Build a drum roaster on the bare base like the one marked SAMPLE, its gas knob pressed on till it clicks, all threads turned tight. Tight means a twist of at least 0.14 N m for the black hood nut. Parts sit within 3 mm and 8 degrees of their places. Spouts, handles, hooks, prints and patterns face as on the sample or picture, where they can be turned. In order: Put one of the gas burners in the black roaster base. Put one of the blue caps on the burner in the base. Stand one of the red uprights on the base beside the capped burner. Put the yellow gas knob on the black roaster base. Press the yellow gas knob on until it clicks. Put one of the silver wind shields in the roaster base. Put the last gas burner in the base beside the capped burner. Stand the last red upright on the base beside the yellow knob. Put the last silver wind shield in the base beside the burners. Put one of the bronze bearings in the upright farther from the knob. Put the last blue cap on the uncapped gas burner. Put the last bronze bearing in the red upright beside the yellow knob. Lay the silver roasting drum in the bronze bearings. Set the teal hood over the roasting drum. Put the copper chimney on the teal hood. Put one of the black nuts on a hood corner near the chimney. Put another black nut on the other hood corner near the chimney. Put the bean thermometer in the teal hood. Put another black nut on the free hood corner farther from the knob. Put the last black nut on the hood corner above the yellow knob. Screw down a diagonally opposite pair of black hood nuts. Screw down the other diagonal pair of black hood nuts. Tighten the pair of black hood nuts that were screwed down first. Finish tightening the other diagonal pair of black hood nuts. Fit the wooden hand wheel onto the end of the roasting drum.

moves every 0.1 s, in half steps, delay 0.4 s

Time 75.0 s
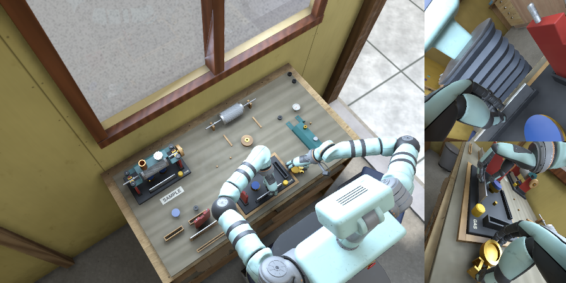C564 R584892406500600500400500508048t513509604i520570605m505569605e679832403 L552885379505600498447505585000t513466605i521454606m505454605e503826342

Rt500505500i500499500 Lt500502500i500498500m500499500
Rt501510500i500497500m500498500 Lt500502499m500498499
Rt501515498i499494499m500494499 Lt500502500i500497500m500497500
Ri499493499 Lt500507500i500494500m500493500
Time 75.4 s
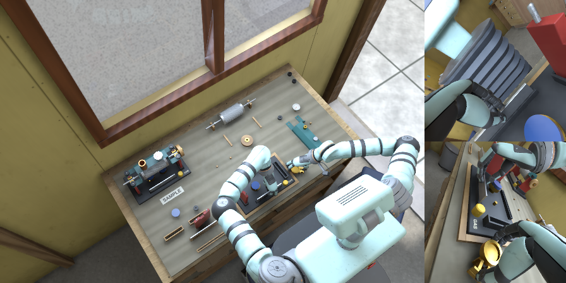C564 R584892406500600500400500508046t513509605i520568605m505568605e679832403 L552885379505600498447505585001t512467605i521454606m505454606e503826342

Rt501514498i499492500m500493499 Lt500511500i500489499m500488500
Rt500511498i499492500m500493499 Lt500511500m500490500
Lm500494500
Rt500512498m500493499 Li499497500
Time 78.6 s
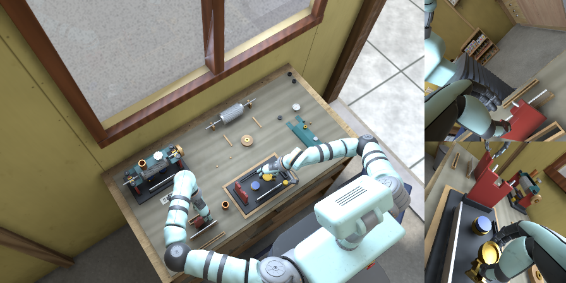C564 R550884395500600500400500508034t514517604i520564605m506563605e646842410 L481869349501600500432501574028t512481605i520441605m505441605e467806298

L501500498
hold
hold
hold
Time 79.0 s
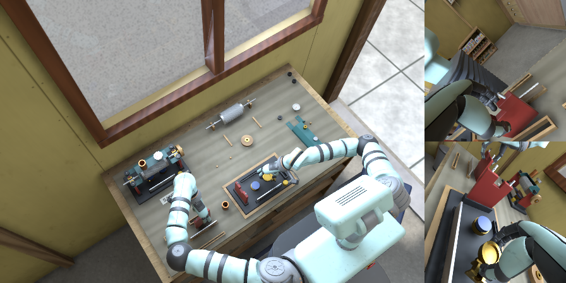C564 R550884395500600500400500508034t514517604i520564605m506563605e646842410 L480875349500600500432500574028t512481605i520441605m505441605e468811299

R501496498
L504496498
R503498499 L505496499
hold
R503496499
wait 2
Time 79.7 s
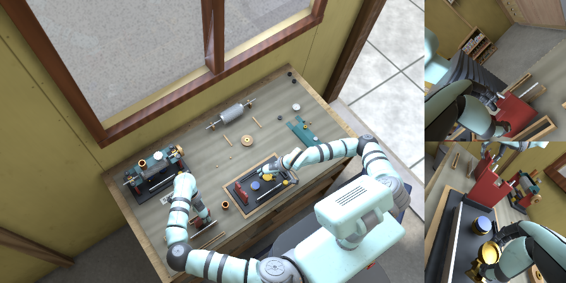C564 R550884395500600500400500508034t514517604i520564605m506563605e646842410 L480875349500600500432500574028t512481605i520441605m505441605e468812299

R503498499 L501498498t500497500i500503500m500503500
R503502499497500501500 L501502498t501493499i500502500m500502500
R503504499 L503506499t500497500i501500500m500501500
R503506499 L503508499i500501500m500501500
R503506499499500502500 L501508498t500501500
R501506498 L501508498i500502500
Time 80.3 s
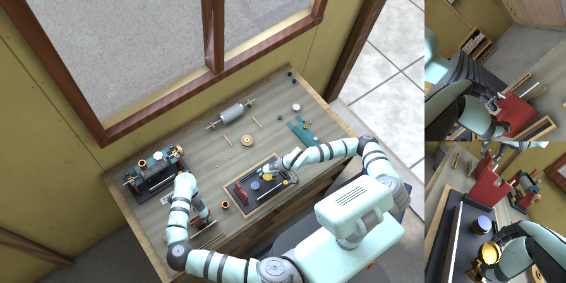C564 R551884395500600500400500508034t514517604i520564605m506563605e646842410 L480875349500600500432500574027t512481605i520441605m505441605e468812299

R501506498 L501508498
R501506498 L501508498
R503506499 L501508498
R504504498 L501506498
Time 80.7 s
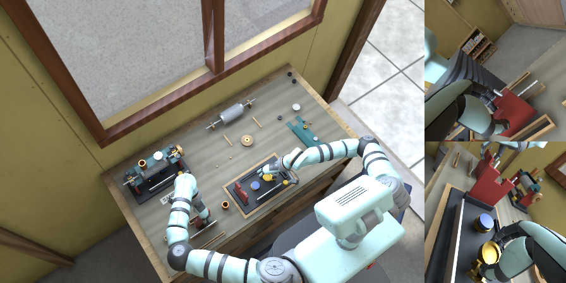C564 R551886395499600498400500508034t514517604i520564605m506563605e647843409 L480878349500600500432500574022t513478605i520443605m505443605e468813299

hold
R501498498
L503496499
Rt500512498m500495499 Lt500499500m500501500
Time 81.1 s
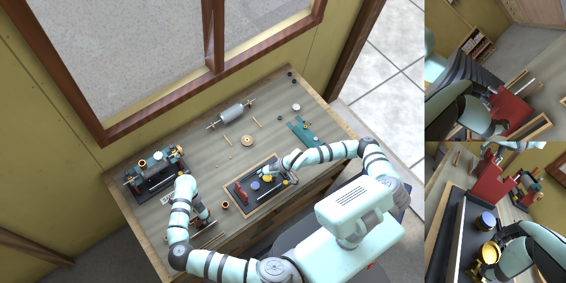C564 R551888395499600498400499508034t514517604i520564605m506563605e647844408 L480880349500600500432500574021t513478605i520444605m505444605e468815300

Rt500506499i499497499m500498499 Lt500495500i500505500m500505500
Rt500499500i500501500m500501500
Lt500495500i500505500m500505500
Rt500498500i500502500m500502500 Lt500495500i500505500m500505500
Rt500498500i500502500m500502500 Lt500495500i500505500m500505500
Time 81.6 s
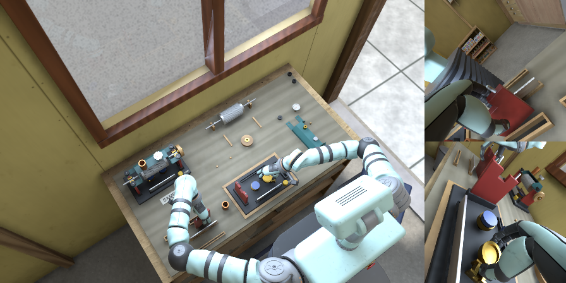C564 R551889395499600498400499508034t514517604i520564605m506563605e647844408 L480881349500600500432500574021t513477605i520444605m505444605e468815300

Rt500496500i500503500m500503500 Lt500495500i500505500m500505500
Rt500494500i500503500m500504500 Lt500499500i500502500m500501500
Rt499494500 Lt500494498i499502499m500502498
Rt499495500 Lt501490496i499504498m500504497
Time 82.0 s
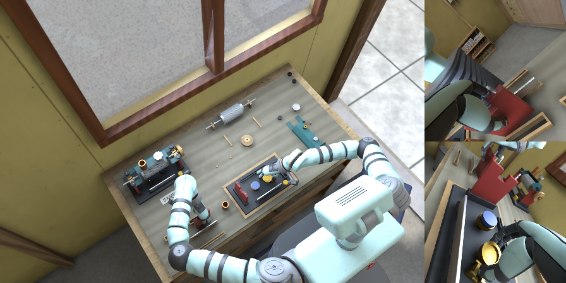C564 R551889395499600498400499508038t514515604i520566605m506565605e647844408 L480881349500600500432500574009t513472605i520450606m505450606e468815300

Rt499496500 Lt501488495i499505497m499505497
R501492498 L503488499499496502500t501489496i499505498
R503482499t499498500 L503472499499492502500i499506498m499506498
R503470499t499500500 L503452499502482501500
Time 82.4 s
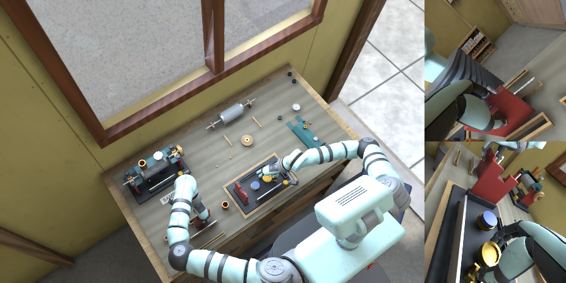C564 R551889395499600498400499508046t513510604i520568605m506569605e647844408 L480881349500600500432500574007t513471605i520451606m506451606e468815300

R504460500 L504434500502468501500
R513458505500490500500t499501500 L513416505503454499500
R528466512500474500500t500502500 L525404512504444500500
R537476517500462500500 L541404521504440500500
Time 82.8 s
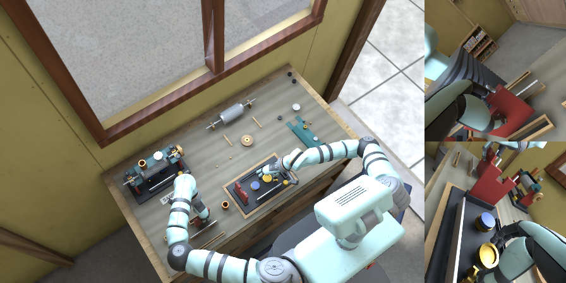C564 R551887395499600498400499508049t513507605i520569605m506569605e647843408 L480877349499600500429500570006t513470604i520452605m505451605e468814299

R543484521500456500500t500502500 L557412533504438500500
R544490523500452500500e530468508 L572428544505436499500
R544494523500450500500 L582444550505436499500
R544494523502450501500t500501500 L587458553505436499500e502482513
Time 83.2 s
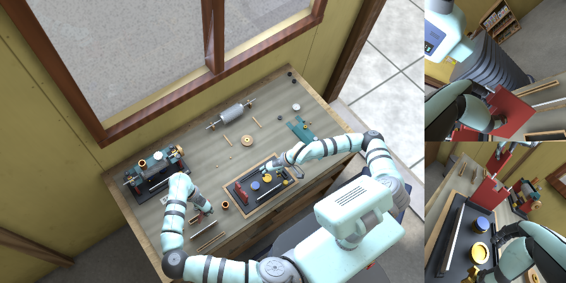C564 R554879397499600498400499495048t512508605i520569605m506569605e650837412 L484859352498600502409497540006t513470604i521452605m505452606e465804293

R544494523502450501500 L591466555506436497500e502486517
R545496522500450500500 L592474556508438498500e504486528
R545498522500452500500 L594482557508442498500e509486544
R545498522500452500500t501501500 L597486556506456497500e516486565
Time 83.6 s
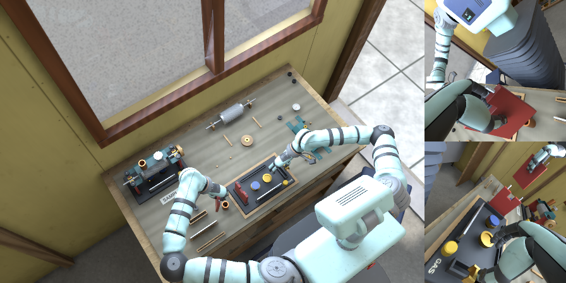C564 R564878402500600499409499459047t512509605i520569605m506569605e657829414 L500845362496600504400496493006t513470604i521452605m505452606e465797290

R543500521500450500500 L597490556505476496500e523494583
R542498522501450498500 L596494558e532498593
R543500521501450498500 L596502558503498499500
R543502521503450499500 L594506557
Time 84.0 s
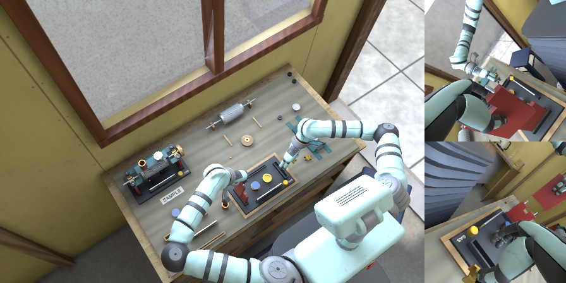C564 R574878407499600499430499429047t512510605i520569605m506569605e660826415 L519841374494600506413498451006t513470604i521452605m505452606e466793296

R543504521503452499500t500499500 L594512557
R543504521501452498500 L591522555
R542506520501450498500 L588534551
R540510519503452499500 L578550545
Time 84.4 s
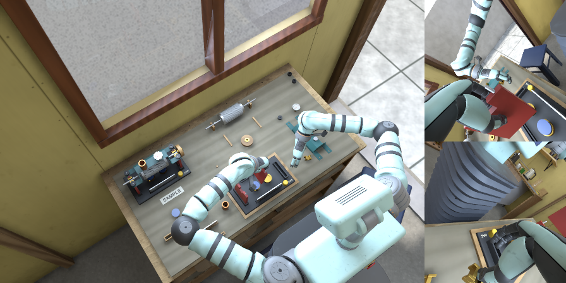C564 R583878413499600499461498408046t513510605i520569605m506569605e659824416 L540841387495600507417500445006t513470604i521452605m505452606e473792316

R537514517503458499500 L562570536
R530520513501470498500 L542576522
R523528509501486498500 L523574511
R514528504 L510560503
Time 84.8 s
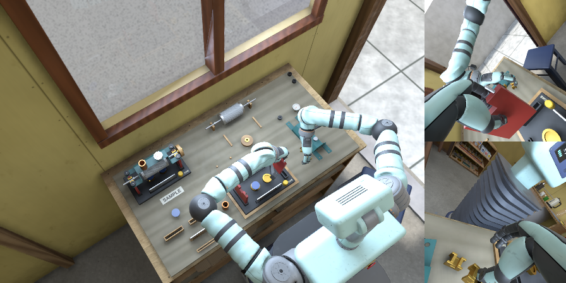C564 R593880418499600499498499400047t513510605i520569605m506569605e657823417 L559848400495600507417500445006t513470604i521452605m505452606e486795334

R505520499 L504542498
R501512498t499499499 L502522497
R499504497 L499508497
hold
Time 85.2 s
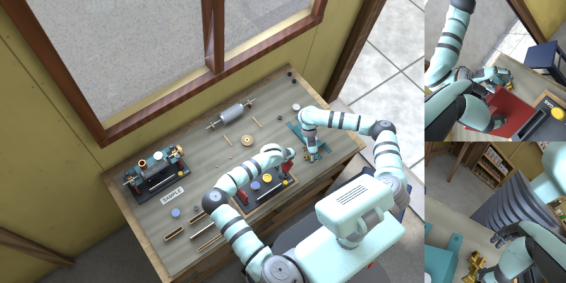C564 R599886421500600499516499401047t513510605i520569605m506569605e656824416 L567865405495600507417500445006t513470604i521452605m505452606e495806342

hold
hold
Rt500500501
Rt500501501 L500496496
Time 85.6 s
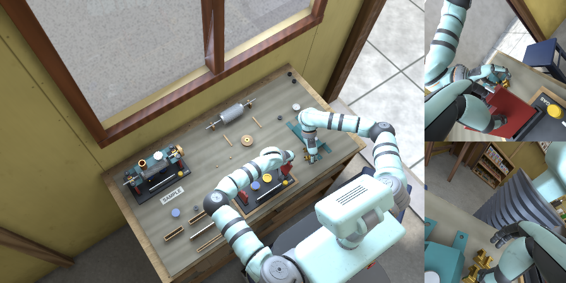C564 R599889421500600499516499401047t512509604i520569605m506569605e656826416 L567870405495600507417500445006t513470604i521452605m505452606e496811342

L499496495
R498496496
hold
hold
Rt501501500i500499500
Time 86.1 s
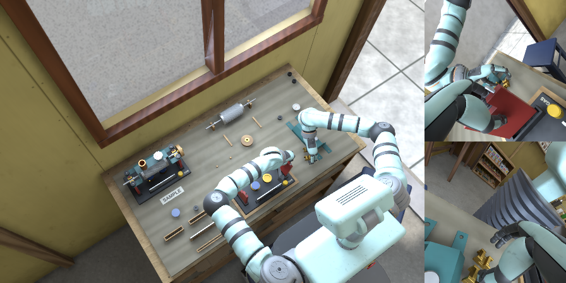C564 R599889421500600499516499401048t512509604i520569605m506569605e656826416 L567870405495600508417500445006t513470604i521452605m505452606e496811342

R501498498t500506500i500494500m500494500 L498498496503500499500
R500500496t500510500i500490500m500489500 L498504496509498496500
R500502496501498498500t500504500i499498500m500498500 L499506495509498496500
R499502497t501509498i499496499m500497499 L498506492505500499500
R499502497t501512498i499495499m500495499 L499506495
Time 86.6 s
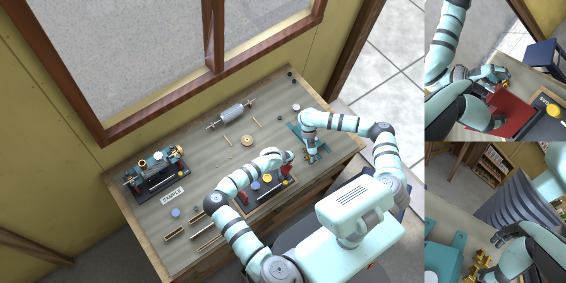C564 R599889421500600499516499401046t512510605i520569605m506569605e656826416 L567870405495600508417500445006t513470604i521452605m505452606e496811342

R499502497t501511498i500493499 L501502494498500499500
R501502498 L503500495495500497500
R501502498t500505499i500496500m500496500 L498500499494500494500
R500502496t499493502i500502501m500501501 L496500502492500493500
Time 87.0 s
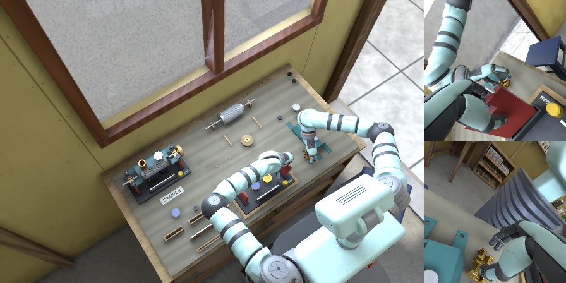C564 R599890421501600500517499401033t513517604i520563605m506563605e655827415 L567872404497599513417505444006t513470604i521452605m505452606e494814340

R499502495t499491502 L495502504493500496500
R498502496t499490502m500503501 L496504502495500497500
R499502497t499493501m500501500 L498506499
R500502496 L499506497
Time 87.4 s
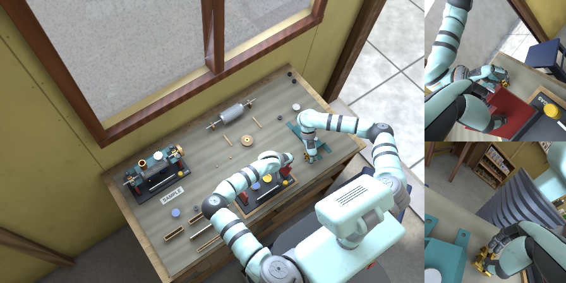C564 R599891421500600500517500401017t514527603i520556604m506557604e655828415 L567873404499600510417505444006t513470604i521452605m505452606e495815340

R500504496 L499506497i498507498m500507497
R499506497t500498500 L499506497e503502502
R499498497t500499500 L499496497e502502501
R501496498t499500500
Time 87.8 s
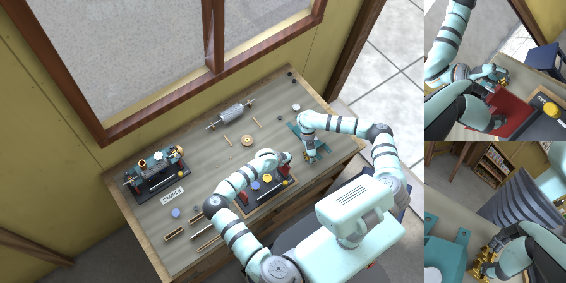C564 R599892421501600500517500401027t512519605i520558605m506559605e655828415 L566875405502600505417505444006t513470604i521452605m505452606e495816340

Rt500501500
hold
R499498497t500501500
Rt500502500
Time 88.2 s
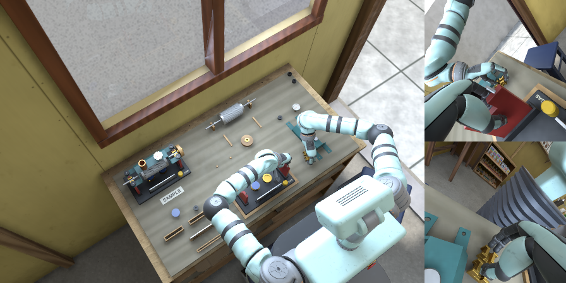C564 R599893421500600500517500401028t513517605i520558605m506558605e655829415 L566876405502600505417505444005t513470604i520452606m506452605e496817340

hold
Rt500503500 L501498498
L501502498499500502500
L499502497
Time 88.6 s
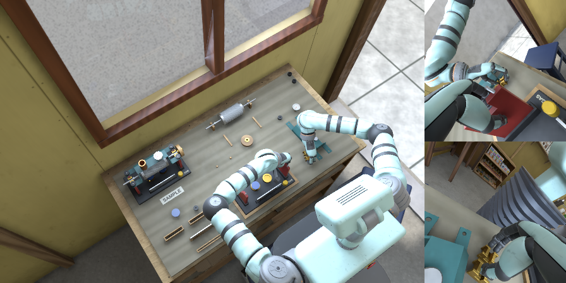C564 R599893421501600500517500401028t512518605i520558605m506558605e655829415 L566876405502600505417505444005t513470604i520452606m506452605e496817340

hold
Rt500502499 L500496496
hold
hold
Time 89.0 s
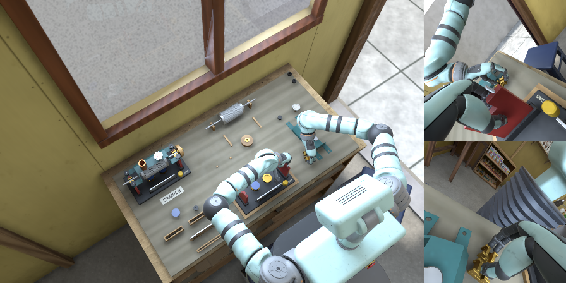C564 R599893421501600500517500401026t512519605i520558605m506558605e655829415 L566877405501600505417504444005t513470604i520452606m506452605e496817340

hold
hold
Rt500499500
hold
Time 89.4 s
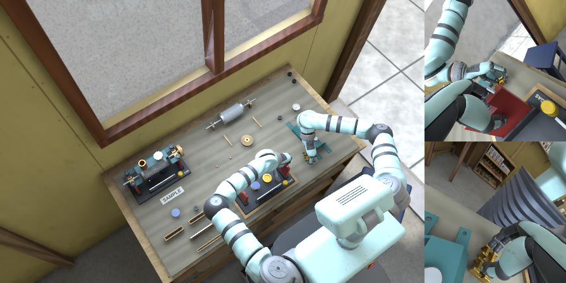C564 R599893421501600500517500401025t513521604i520558605m506558605e655829415 L566877405501600505417504444005t513470604i520452606m506452605e496817340

R499500497t500499501
R500504496t500499501
R500506496t500498501
R499496497
hold
R500498500t500499500
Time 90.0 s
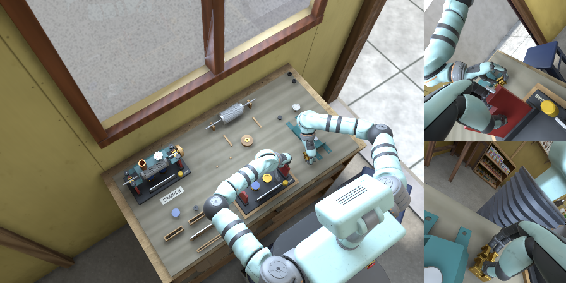C564 R599893421500600500517500401024t513522604i520558605m506558605e655829415 L566877405501600505417504444005t513470604i520452606m506452605e496817340

R501498498t500499500
hold
hold
Rt500502500i500498500m500498500 Lt501492497i499505498m499505497
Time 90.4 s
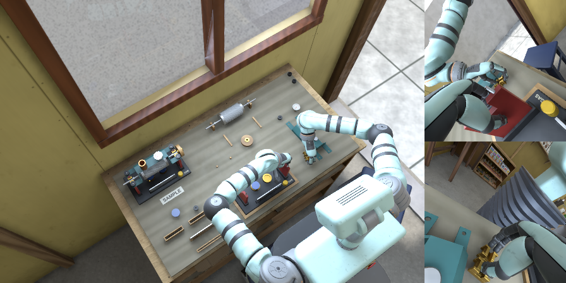C564 R599893421500600500517500401025t513521605i520558605m506558605e655829415 L566877405501600505417504444005t513470604i520452606m506452605e496817340

Rt500505500i500495500m500496500 Lt500497499i500502499m500502499
Rm500496500 Lt500501500i500499500m500499500
Rt500505500i500495500m500495500 Li500498500
Rt500505500i500495500m500495500 Lt500501500i500498500m500498500
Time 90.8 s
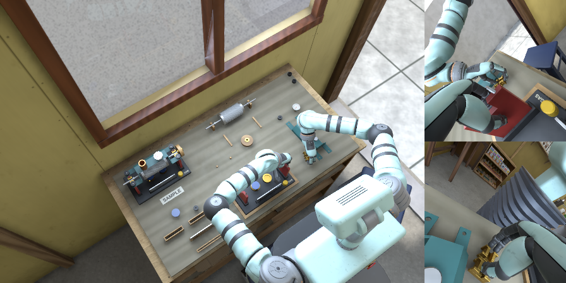C564 R599893421501600500517500401025t513520604i520558605m506558605e655829415 L566877405501600505417504444005t513470604i520452606m506452605e496817340

Rt500505500i500495500m500495500 Lt500502500i500497500m500497500
Rt500506500i500494500m499500500 L499498497t500505500i500494500m500494500
Rt500507500i500499500m500501500 Lt500507500i500492500m500492500
Rt500508499 Lt500505500
